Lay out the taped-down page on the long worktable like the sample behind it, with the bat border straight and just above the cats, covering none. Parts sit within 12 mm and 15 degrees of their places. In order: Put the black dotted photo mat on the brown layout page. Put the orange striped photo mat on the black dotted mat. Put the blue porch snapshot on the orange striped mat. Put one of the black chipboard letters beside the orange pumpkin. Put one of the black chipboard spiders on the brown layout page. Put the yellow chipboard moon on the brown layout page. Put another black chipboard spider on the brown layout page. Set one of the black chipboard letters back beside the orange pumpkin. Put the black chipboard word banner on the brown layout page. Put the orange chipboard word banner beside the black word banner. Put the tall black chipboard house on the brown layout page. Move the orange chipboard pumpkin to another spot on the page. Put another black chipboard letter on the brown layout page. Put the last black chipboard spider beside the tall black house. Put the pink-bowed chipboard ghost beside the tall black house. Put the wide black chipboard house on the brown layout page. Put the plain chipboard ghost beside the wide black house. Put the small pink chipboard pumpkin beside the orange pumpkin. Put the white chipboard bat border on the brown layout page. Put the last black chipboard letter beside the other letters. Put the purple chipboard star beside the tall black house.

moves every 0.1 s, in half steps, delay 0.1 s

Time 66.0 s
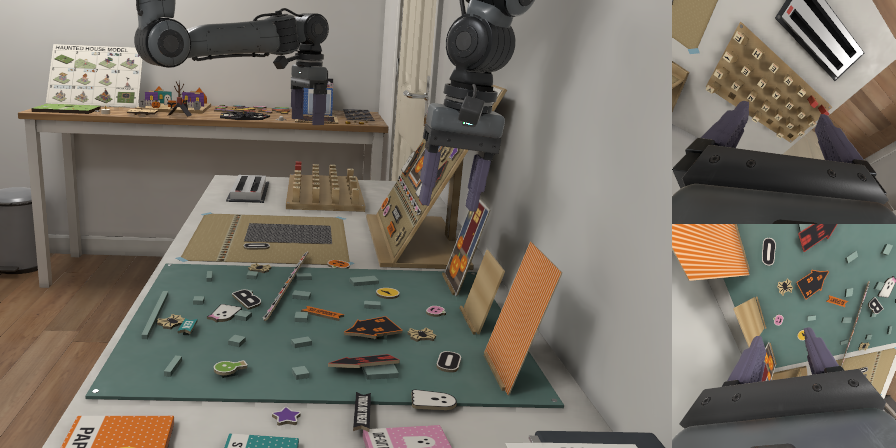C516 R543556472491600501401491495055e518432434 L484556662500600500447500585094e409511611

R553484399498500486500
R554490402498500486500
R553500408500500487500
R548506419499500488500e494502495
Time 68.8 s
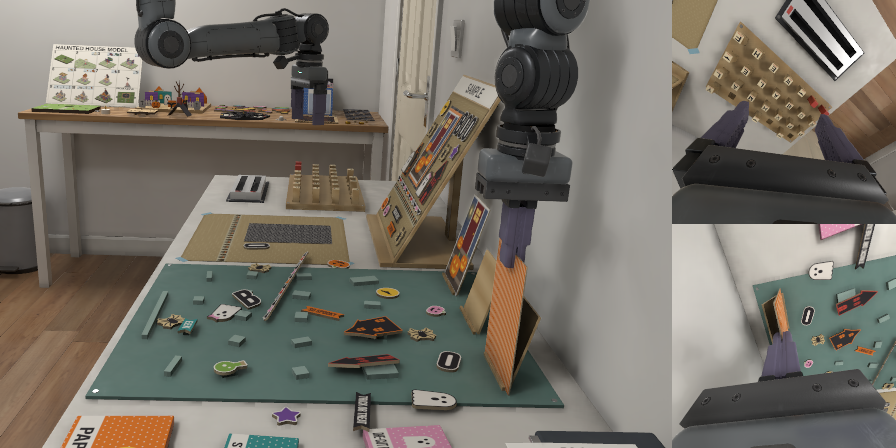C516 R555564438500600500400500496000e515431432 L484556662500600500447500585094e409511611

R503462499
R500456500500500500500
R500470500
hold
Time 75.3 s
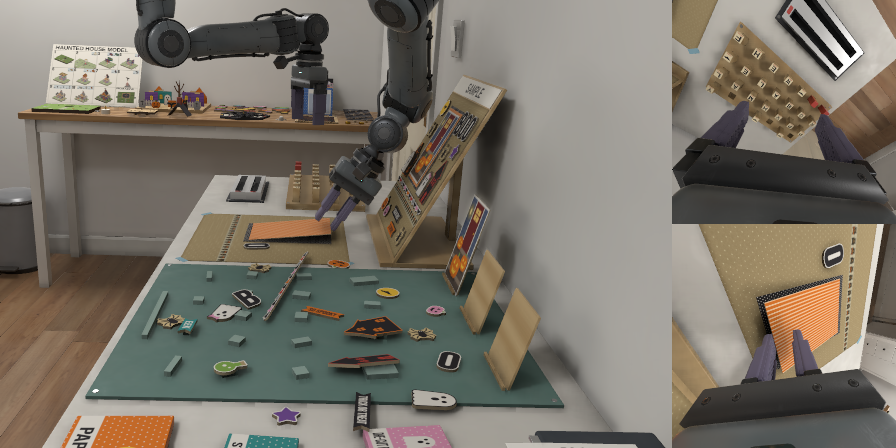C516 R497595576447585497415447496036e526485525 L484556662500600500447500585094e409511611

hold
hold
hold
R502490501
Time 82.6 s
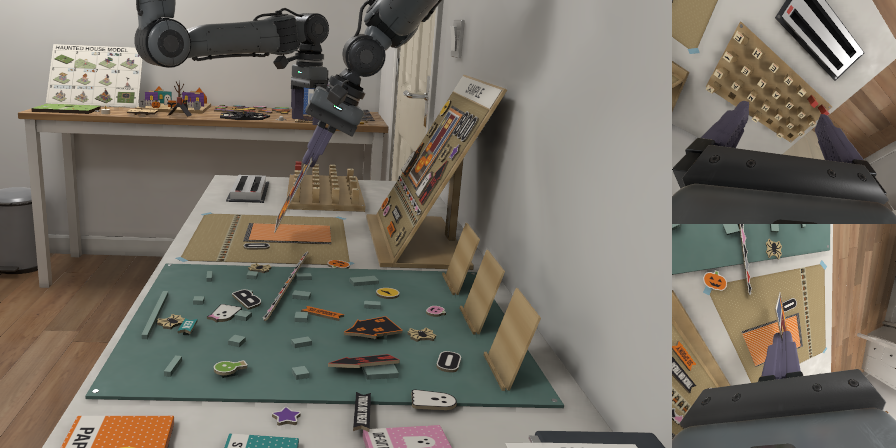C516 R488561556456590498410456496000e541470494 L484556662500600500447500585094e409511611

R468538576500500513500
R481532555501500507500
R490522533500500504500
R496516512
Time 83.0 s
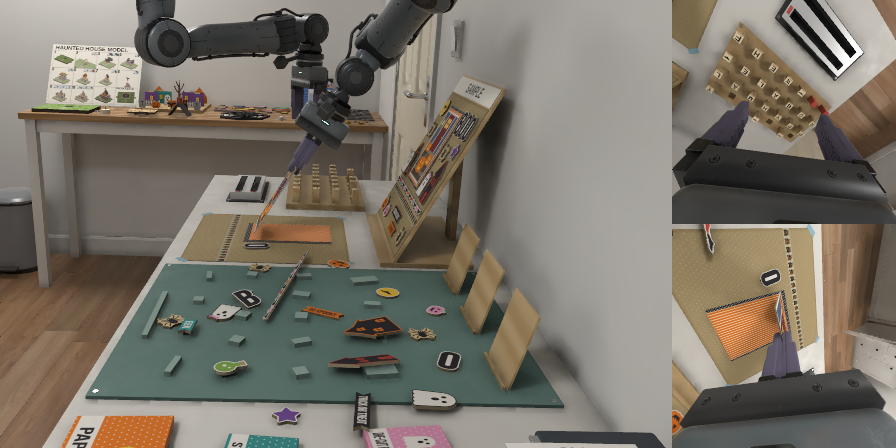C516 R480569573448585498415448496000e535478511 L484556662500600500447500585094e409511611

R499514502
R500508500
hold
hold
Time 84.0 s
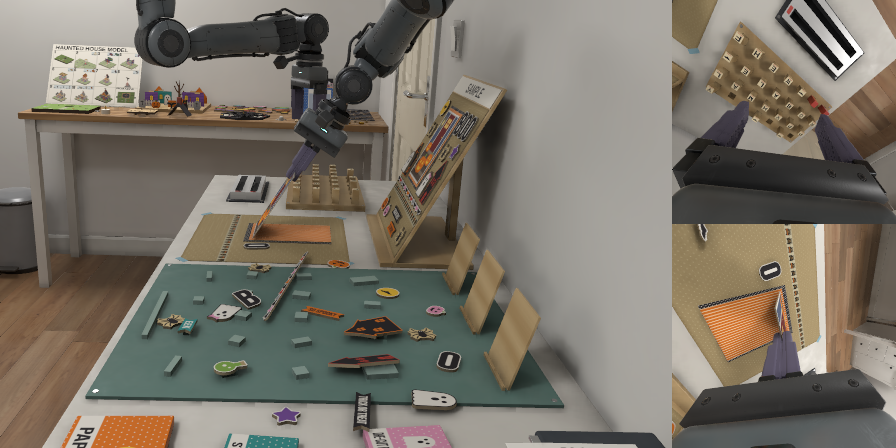C516 R480572575447585498415447497000e534479514 L484556662500600500447500585094e409511611

R527520500
R539534502
R547544501500500496509
R544550502500500496509
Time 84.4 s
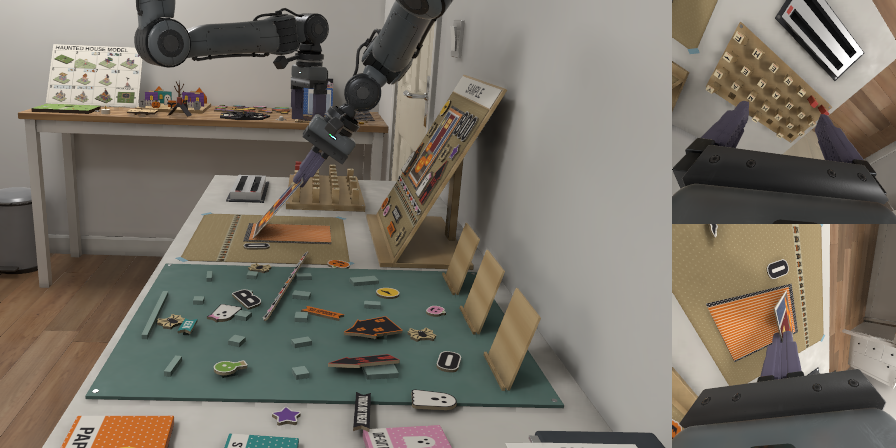C516 R485576575445584497416445496002e533480515 L484556662500600500447500585094e409511611

R540556500501502494509
R536560500502502492509e489508526
R527558500501500494509e483510529
R520550501500500496509
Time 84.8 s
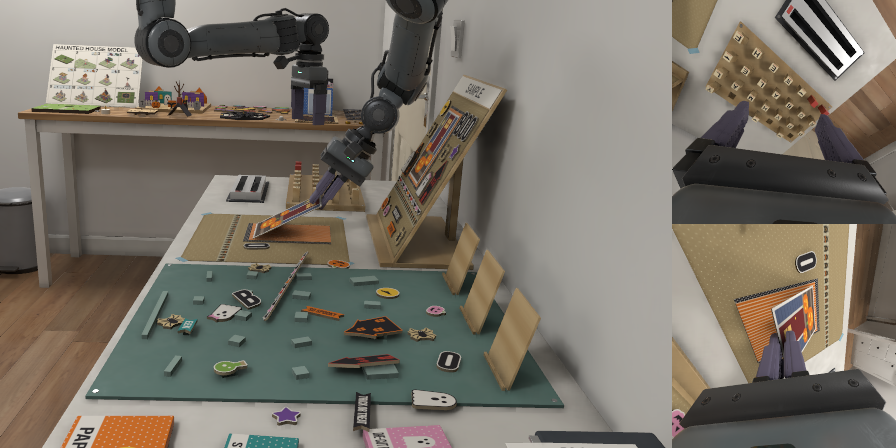C516 R493587576446584498416446496010e531481520 L484556662500600500447500585094e409511611

R511536501500500496509
R504524500499500497524
R503512499
hold
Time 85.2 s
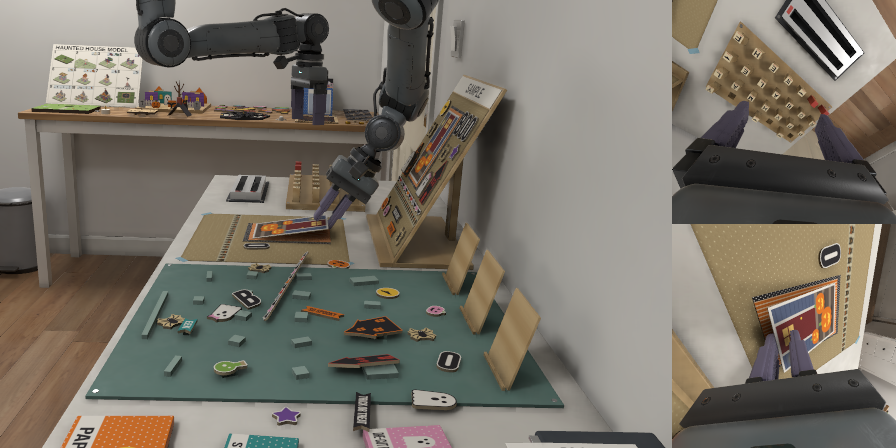C516 R496595576447585498415447497027e527484525 L484556662500600500447500585094e409511611

hold
hold
hold
R500492500
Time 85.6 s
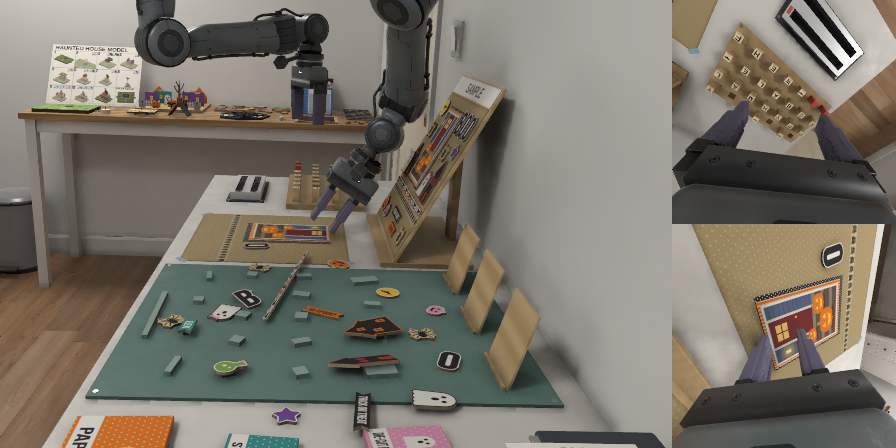C516 R496595576447585498415447496036e527484525 L484556662500600500447500585094e409511611

R500482500
R502472501
R498466499500500500524
R490472493500500496500
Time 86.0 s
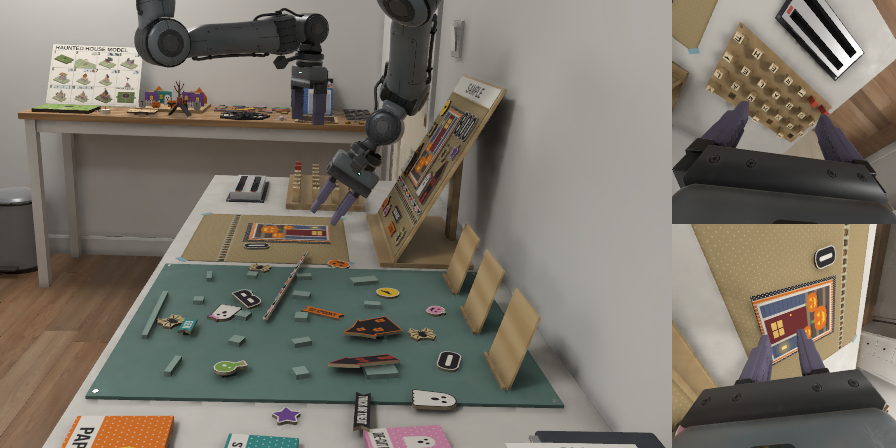C516 R496591576447585498415447496036e529482523 L484556662500600500447500585094e409511611

R478480482501500489500
R455484464500500478500
R435486447499502466500
R417498438502504461500e495512448
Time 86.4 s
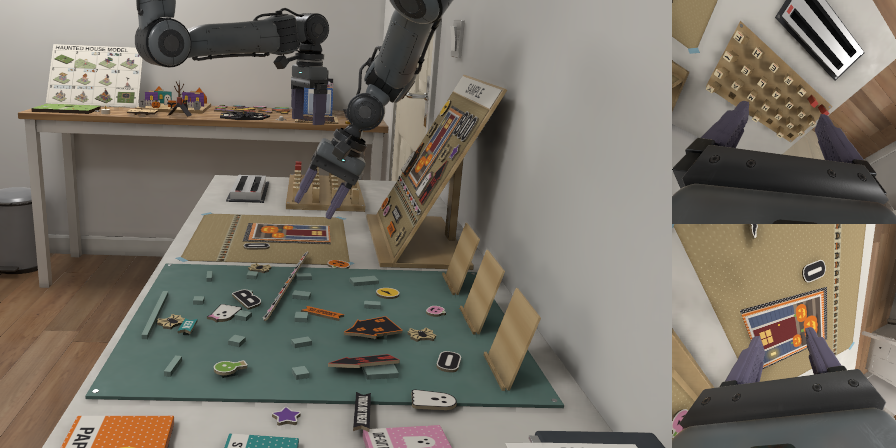C516 R489586570459591498409459497060e532481514 L484556662500600500447500585094e409511611

R413512434503502459500e480524468
R420524437503502459500e464538486
R433534446501502462500
R454530463500502473500
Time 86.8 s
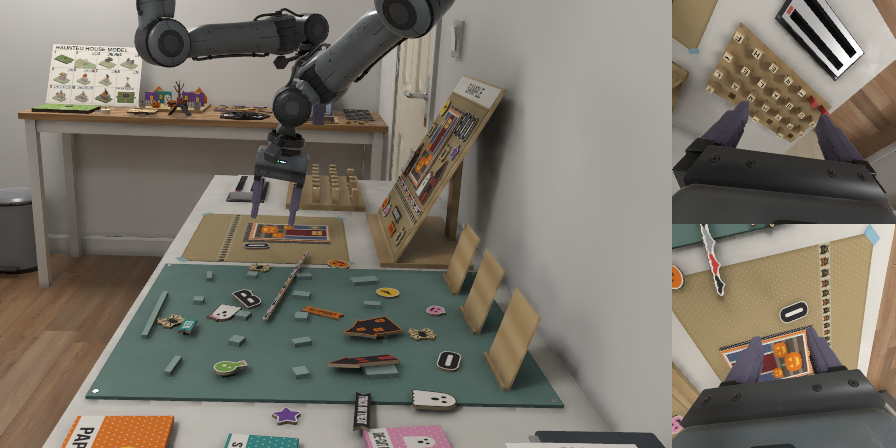C516 R471590555489599500401489499060e528487506 L484556662500600500447500585094e409511611

R474522480501500485500
R491512491500500491500
hold
hold
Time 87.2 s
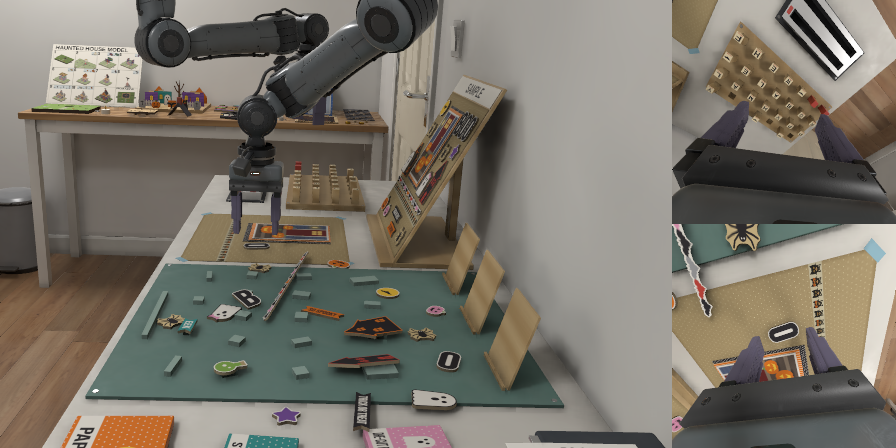C516 R466594551500600500400500499060e522492506 L484556662500600500447500585094e409511611

R503500499
hold
hold
R502516501
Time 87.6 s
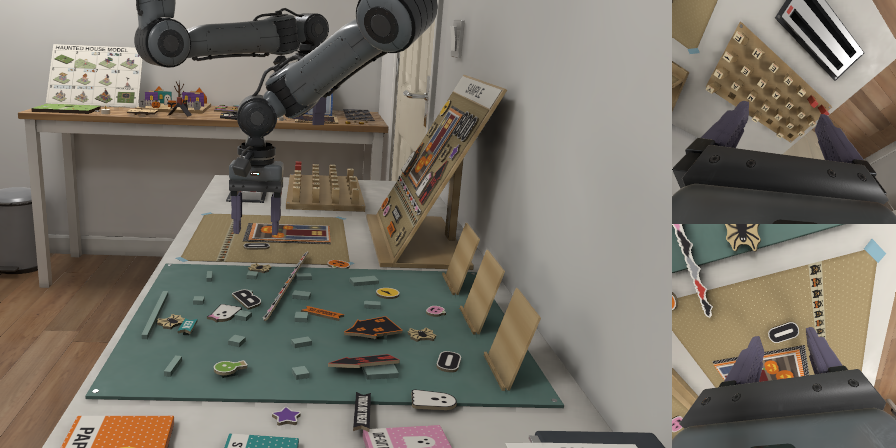C516 R466594551500600500400500499060e522492506 L484556662500600500447500585094e409511611

R502532501
R500532500
R500524500
R500516500
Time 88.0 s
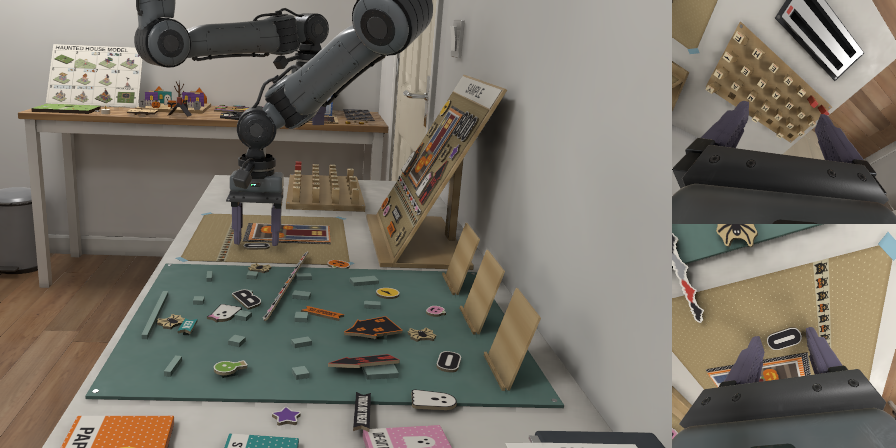C516 R466600551500600500400500499060e520494507 L484556662500600500447500585094e409511611

R498508499
hold
R500502500500500500483
hold
hold
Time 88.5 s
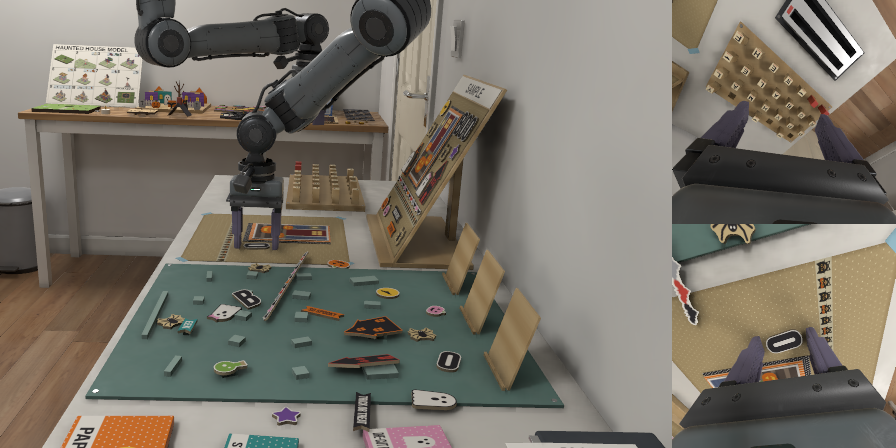C516 R466601551500600500400500499060e520494507 L484556662500600500447500585094e409511611

hold
hold
hold
R500500500
R500490500500500500494e507496504
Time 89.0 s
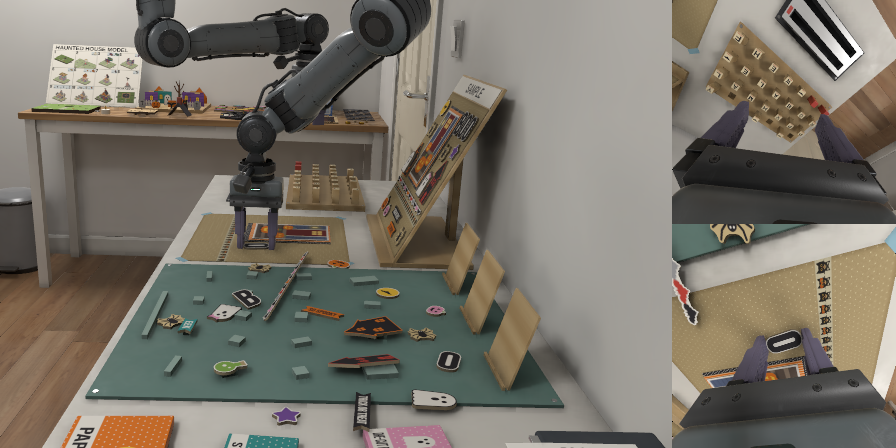C516 R466601551500600500400500499048e520494507 L484556662500600500447500585094e409511611

R500478500
R502468501
R502464501
R500476500
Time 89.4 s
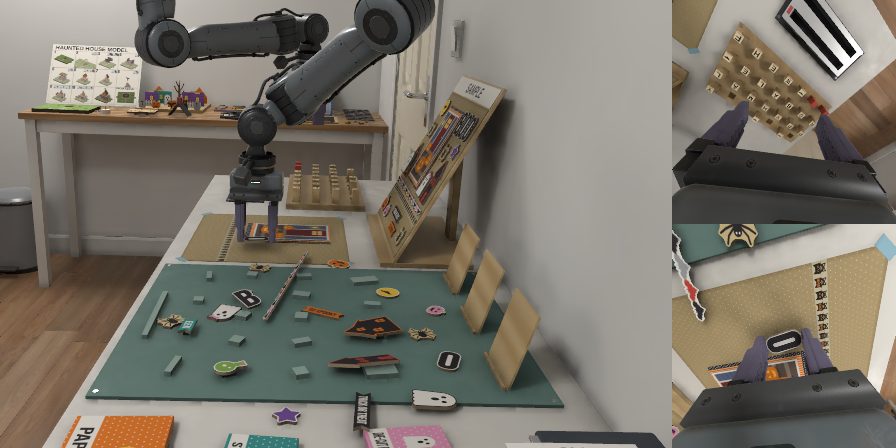C516 R466597551500600500400500499048e521493507 L484556662500600500447500585094e409511611

hold
hold
hold
R512494499500502500500
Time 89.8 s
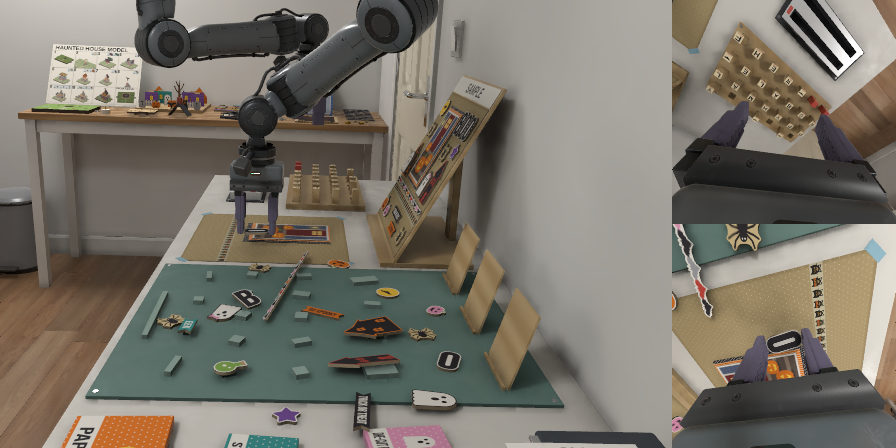C516 R466594551500600500400500499048e522492506 L484556662500600500447500585094e409511611

R524490496500504500500
R548488493500506500500
R568488489500508500500e534468472
R582498488500510500500e535464471
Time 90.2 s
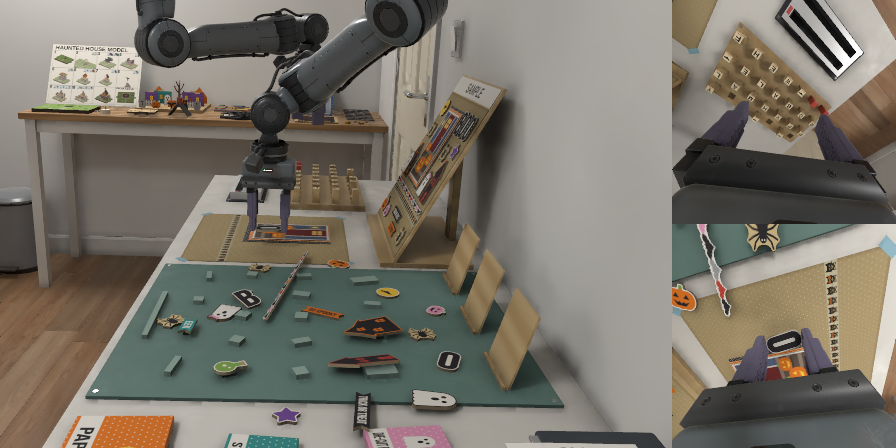C516 R476591550500600500400500504048e527488501 L484556662500600500447500585094e409511611

R587512488500512500500e529468470
R582520488500512500500e523474471
R574522490500510500500e515480479
R553524493500508500500e506490487
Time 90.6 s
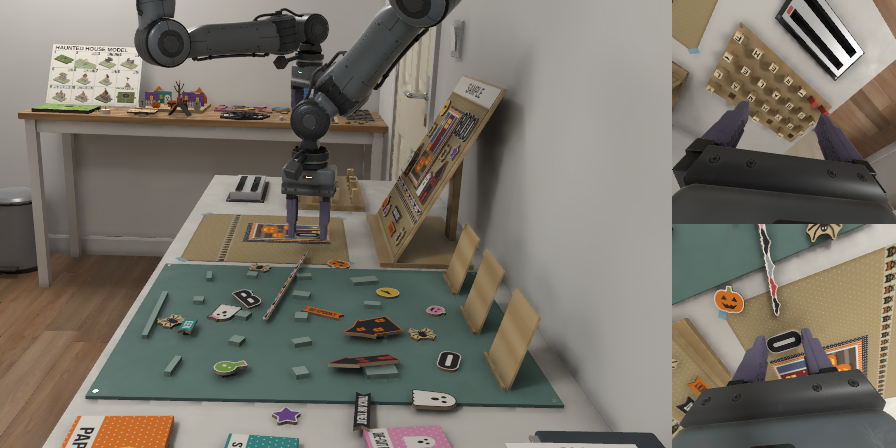C516 R493594547500600500401500511048e532483497 L484556662500600500447500585094e409511611

R531526496e500498496
R513524497e497504501
R503520499e496506503
R500514500e496506503
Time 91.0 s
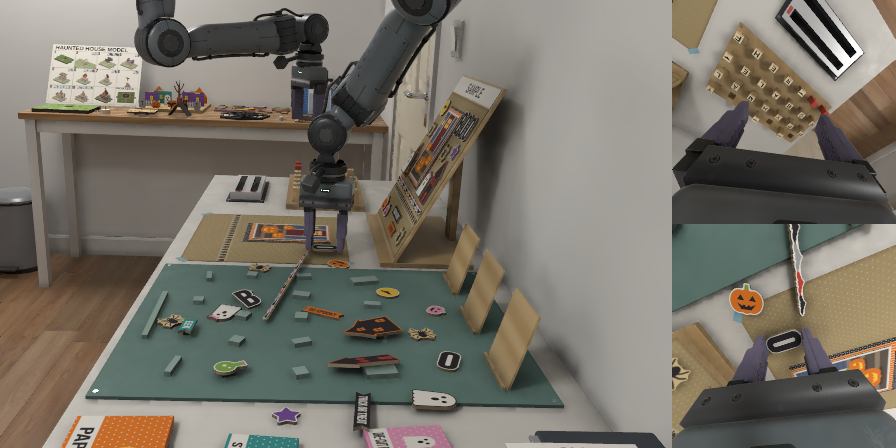C516 R499599547500600500401500514048e532482495 L484556662500600500447500585094e409511611

R500508500500500500510e497502501
R500502500500500500506
hold
hold
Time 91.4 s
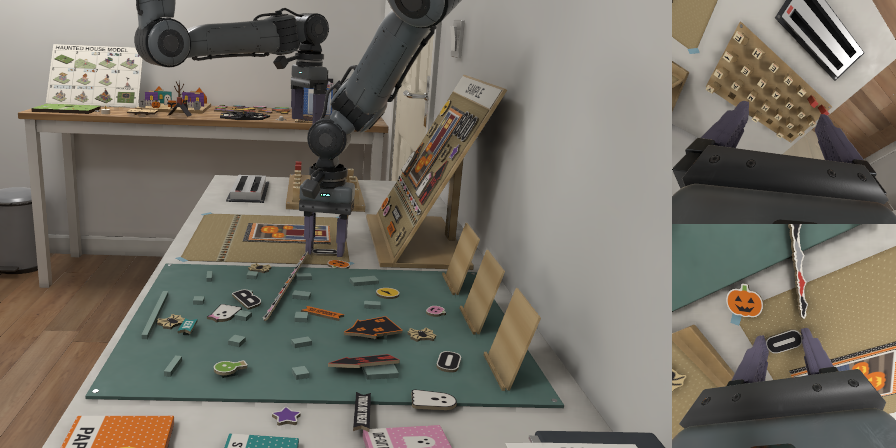C516 R499601547500600500401500514048e531483496 L484556662500600500447500585094e409511611

hold
hold
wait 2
R500492500
R498482499
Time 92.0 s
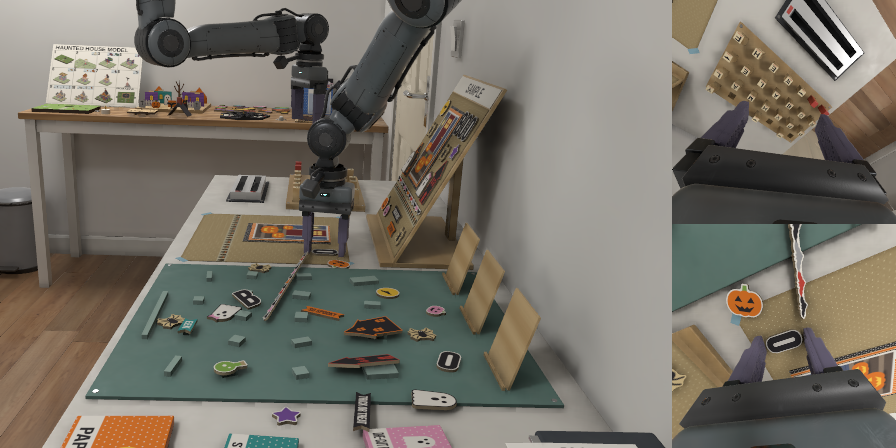C516 R499601547500600500401500514054e531483496 L484556662500600500447500585094e409511611

R491474491500494500497
R479470480500486500500
R458470463500474500500
R441474448500462500500e509486482
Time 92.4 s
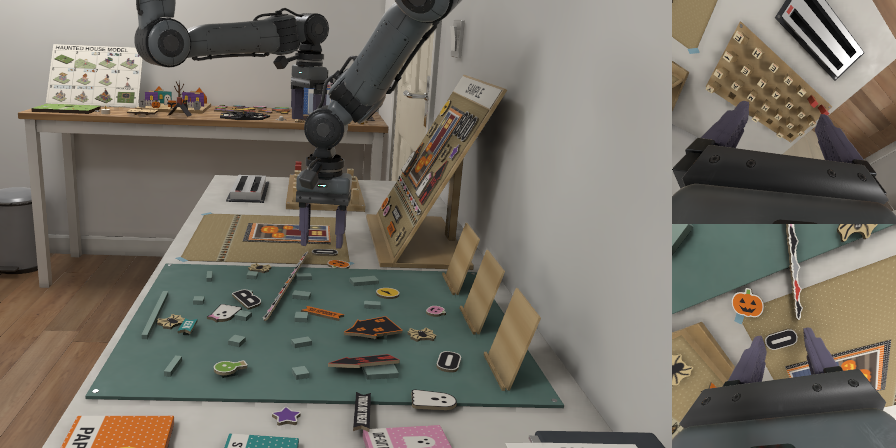C516 R496595545500600500400500509052e533481493 L484556662500600500447500585094e409511611

R430480438500454500500e507490486
R426488434500450500500
R425496435500452500500e488508471
R435500443500456500500e480512465
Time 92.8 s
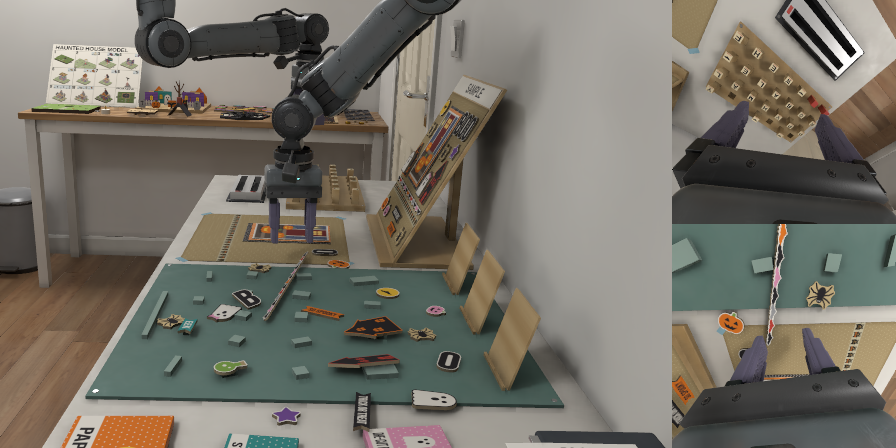C516 R482591531500600500403500475051e534479489 L484556662500600500447500585094e409511611

R454508459500468500500e480514470
R472512475500482500500e482512478
R488508489500492500500e490508488
hold
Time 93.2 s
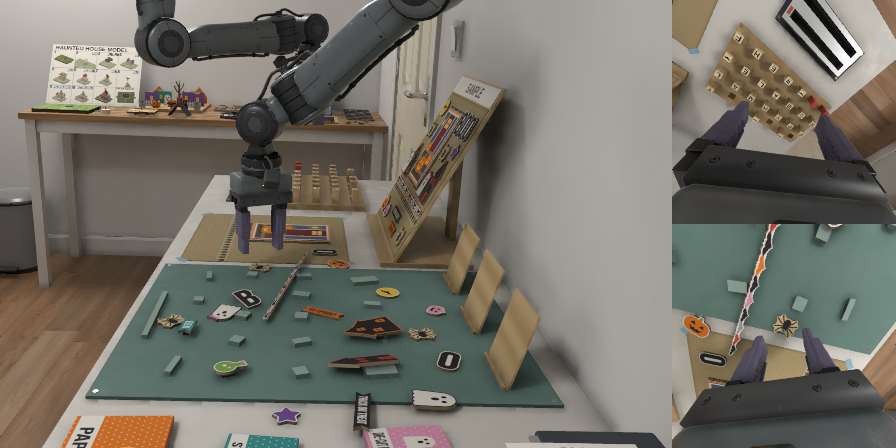C516 R471592522500600500412500452051e529482483 L484556662500600500447500585094e409511611

hold
R500500500
R500504500
R500516500
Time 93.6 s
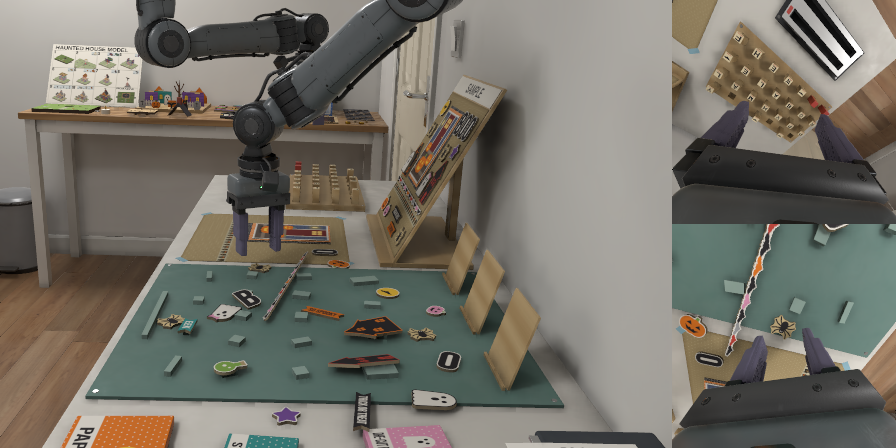C516 R470593521500600500413500451051e529482482 L484556662500600500447500585094e409511611

R499530502e487512500
R499532502e483514494
R500526500e486512493
R502516501
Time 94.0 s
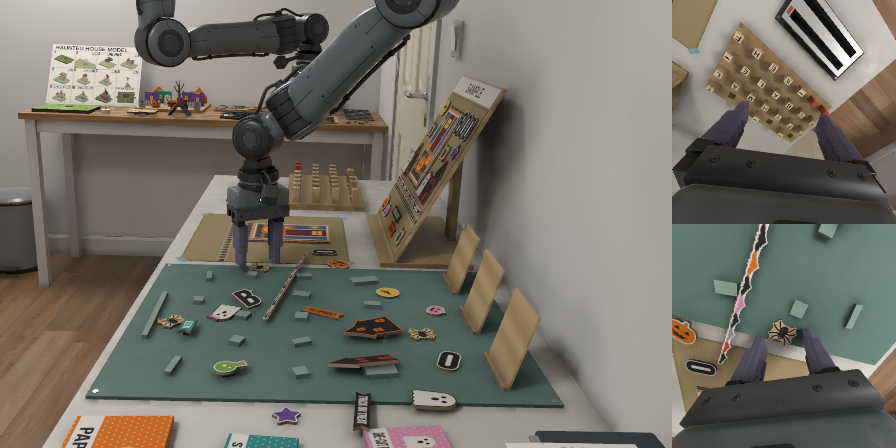C516 R470598522500600500413500451051e526485482 L484556662500600500447500585094e409511611

R498508499
hold
R501502498499500502484
hold
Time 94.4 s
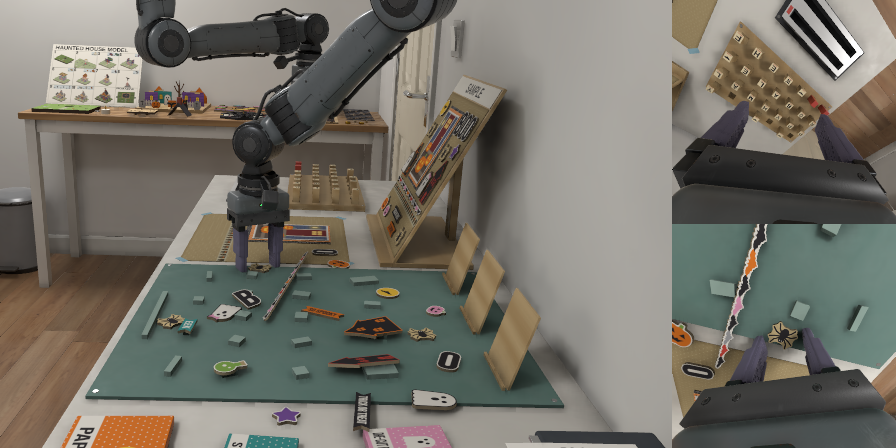C516 R470600522500600500413500451051e525486482 L484556662500600500447500585094e409511611

hold
hold
R496502498500500500500
hold
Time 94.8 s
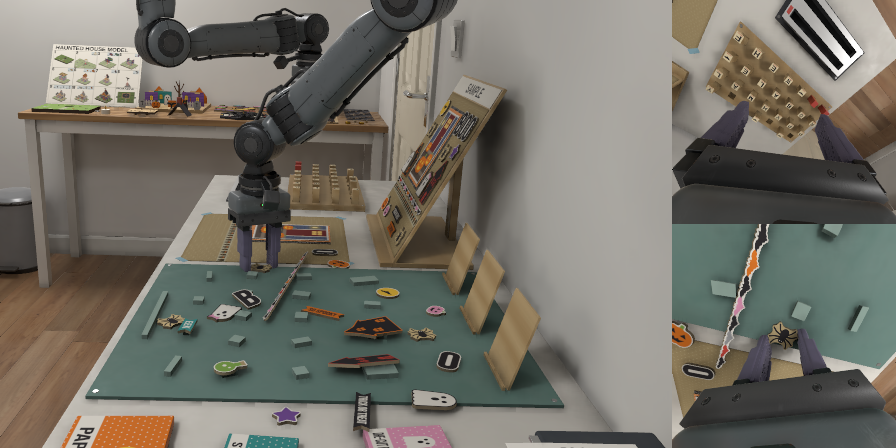C516 R471600522500600500413500451039e525486482 L484556662500600500447500585094e409511611

R498500499500500500496
R498490499
R500478500
R502468501
R500464500
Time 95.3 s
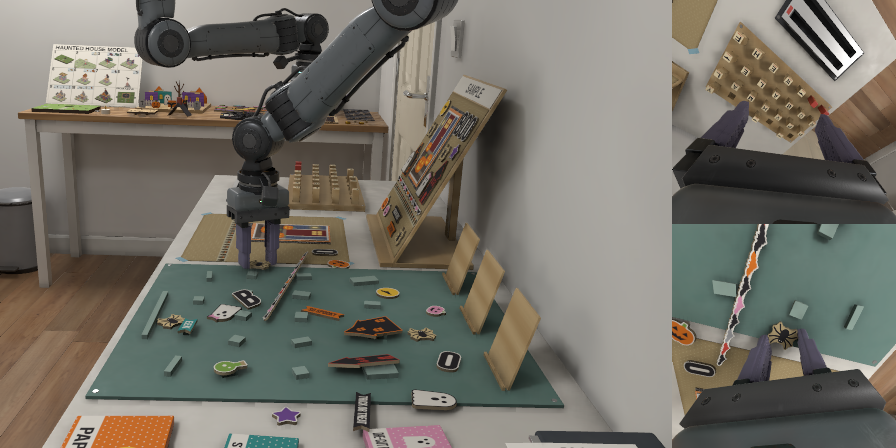C516 R470598522500600500413500451039e526485481 L484556662500600500447500585094e409511611

R500476500
hold
hold
hold
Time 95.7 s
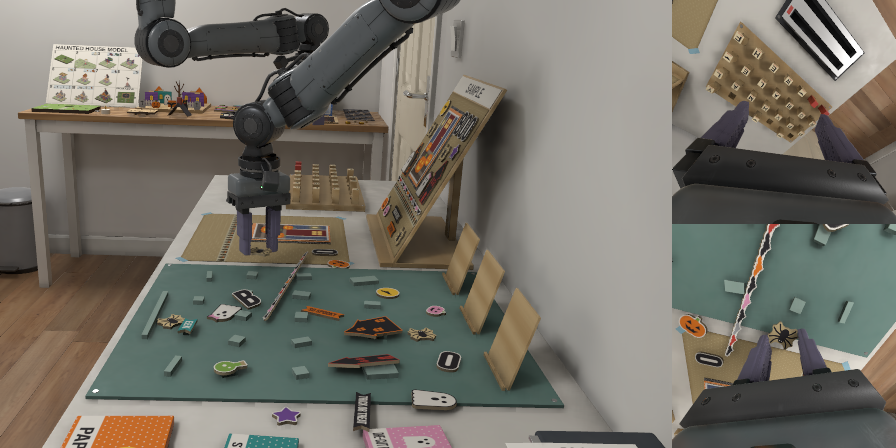C516 R471592522500600500413500451039e527483479 L484556662500600500447500585094e409511611

R503496513500506500500
R506490532500516500500
R511490559500530500500
R516494584500542500500e480530530
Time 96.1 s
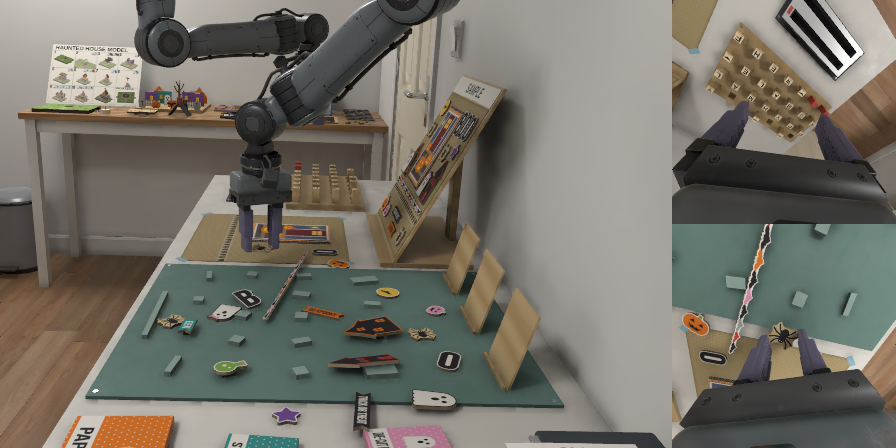C516 R471591525500600500410500456039e526484479 L484556662500600500447500585094e409511611

R520498602500550500500e475538546
R525498611500554500500e467544553
R524500613500556500500e461544559
R524500613500556500500e460540567
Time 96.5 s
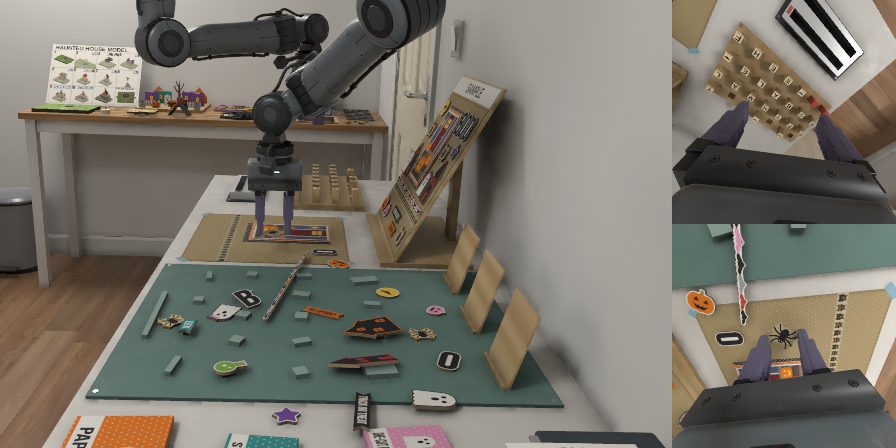C516 R476591546500600500400500492039e520492488 L484556662500600500447500585094e409511611

R524500613500556500500e461534572
R524500613500556500500e461528577
R524506613500556500500e460520583
R523514610500556500500
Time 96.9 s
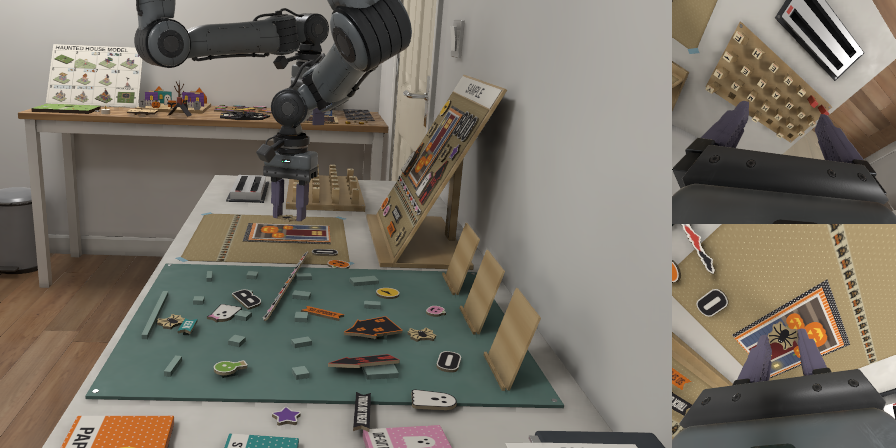C516 R481591572500600500406500535039e511500504 L484556662500600500447500585094e409511611

R521518605501552498500
R519520592501546498500
R515524568501532498500
R511526541501520498500
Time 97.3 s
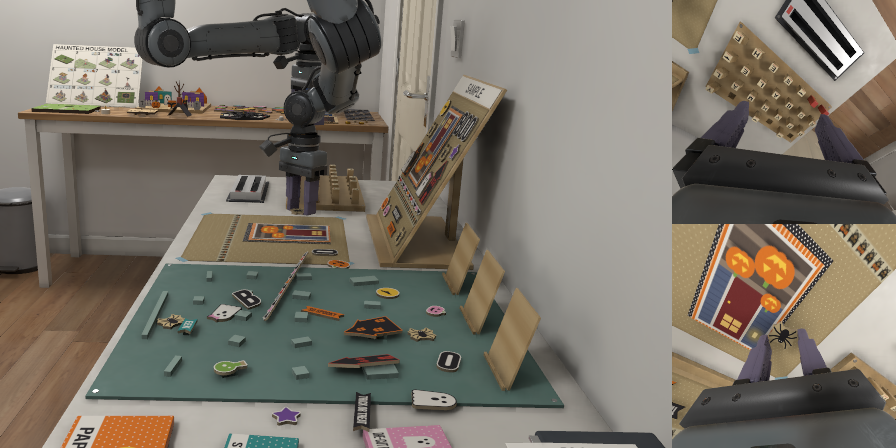C516 R486595597499600500430500571039e501501526 L484556662500600500447500585094e409511611

R505524516
R503518504
R503512499
R500508500502500501510
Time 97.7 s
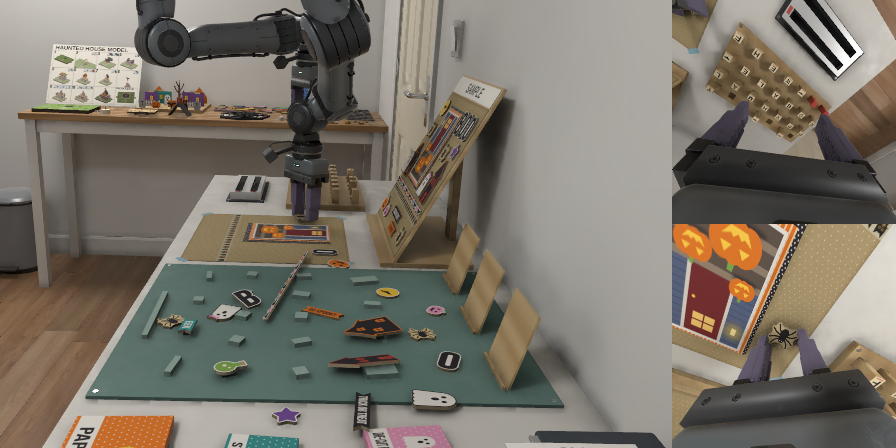C516 R487600600500600500434500575039e500501529 L484556662500600500447500585094e409511611

R498504499500500500506
R498502499500500500500
R500500500
hold
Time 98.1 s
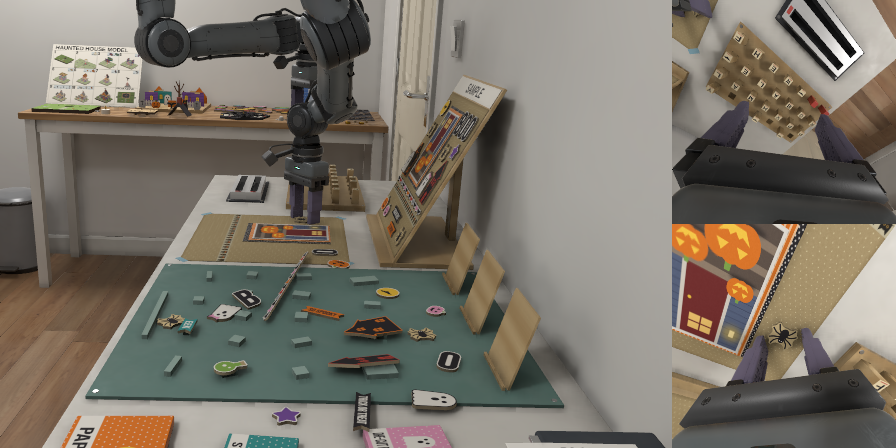C516 R487601600500600500434500575049e500501529 L484556662500600500447500585094e409511611

hold
hold
hold
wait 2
R500492500
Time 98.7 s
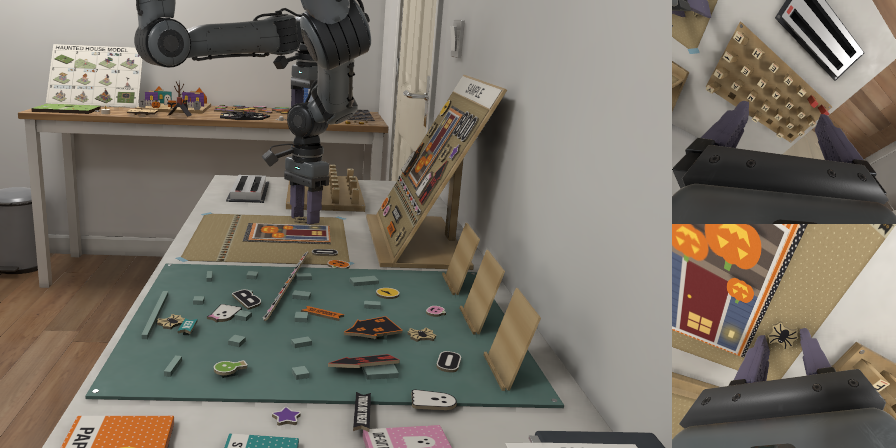C516 R487601600500600500434500575045e500501529 L484556662500600500447500585094e409511611

R501482498500500500504
R505474487500502500500
R513470471500508500500
R523470442500514500500e521508437
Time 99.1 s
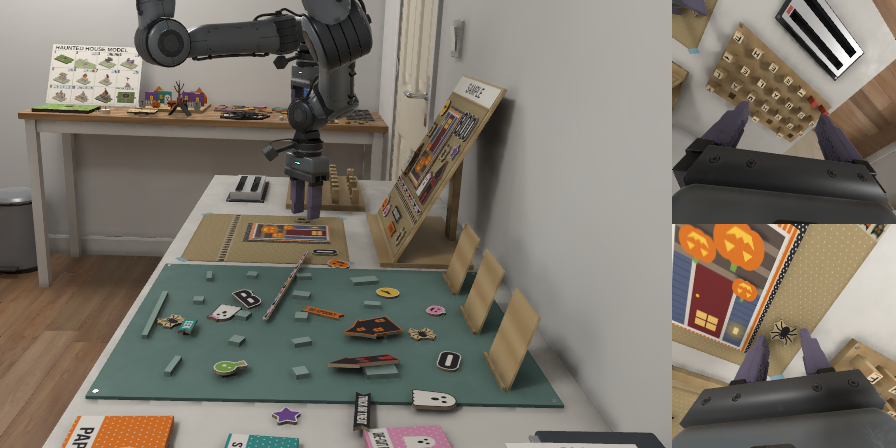C516 R487596598500600501435500576045e501502523 L484556662500600500447500585094e409511611

R531474417500520500500e522506412
R538482398500524500500e519504395
R541488388499526502500e516498389
R541494387498526499500e513490390
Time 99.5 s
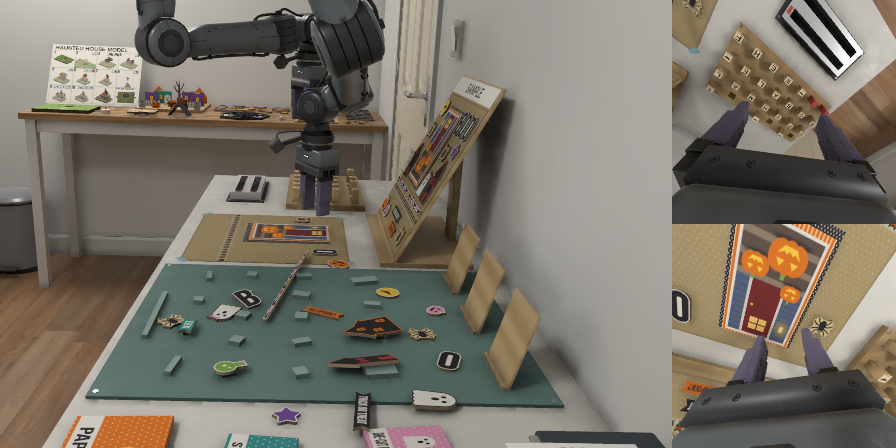C516 R495591579500600501448499586049e506503501 L484556662500600500447500585094e409511611

R541500388498526499500e512480392
R541502388500526500500e513472394
R543500387500526500500e512464396
R541500388500526500500
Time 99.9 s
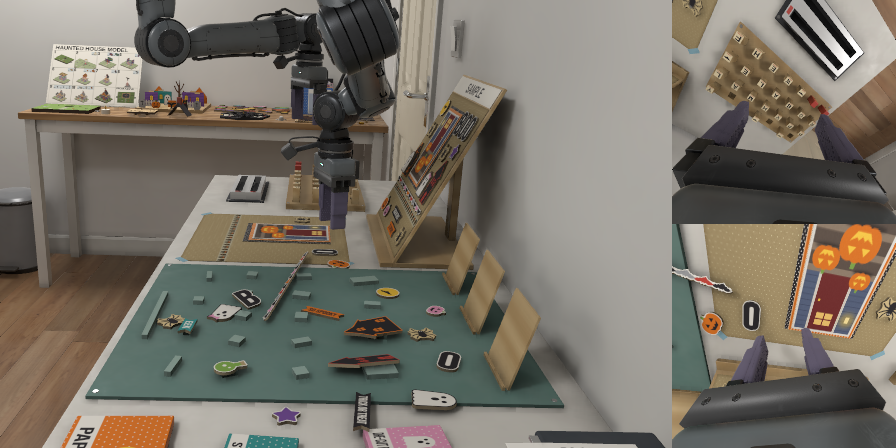C516 R504591554500600500467500594049e509496477 L484556662500600500447500585094e409511611

R540502390500526500500
R541502388500526500500
R542500389500526500500
R541500391500526500500e507438428
